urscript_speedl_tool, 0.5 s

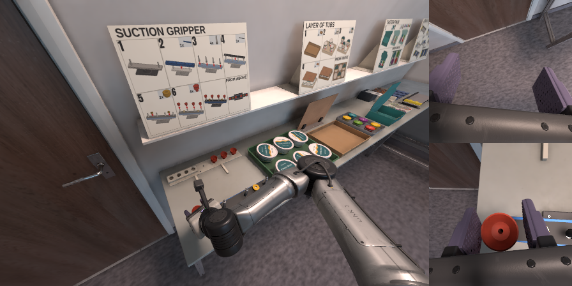R -60 489 208, -47 68 56, 77 1 64, 52. L -472 266 -147, -21 79 58, 97 22 6, 94. Base. Head -24 42. Camera 636, 0 67 75, 100 0 0

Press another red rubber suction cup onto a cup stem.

speedl(in_tool([0.081, 0.025, -0.052, -0.01, 0.00, 0.01]), a=5) # right
rq_move(113) # right
speedl(in_tool([0.000, 0.000, 0.000, 0.00, 0.00, 0.00]), a=5) # left
rq_move(0) # left
set_base([0.000, 0.000, 0.000])
set_head([0.00, 0.00])
